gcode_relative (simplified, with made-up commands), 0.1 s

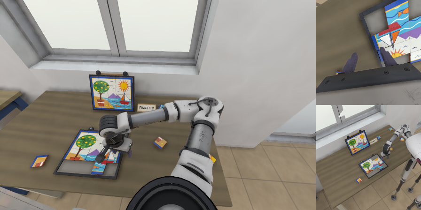R 439 248 63, 0 1 -100, -3 100 1, 66. Base. Camera 249 21 634, 68 18 -71, 26 -97 0

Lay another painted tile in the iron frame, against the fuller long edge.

G91 G1 X12.4 Y-20.5 Z0.3 A0.1 B0.0 C-1.9 S65.9
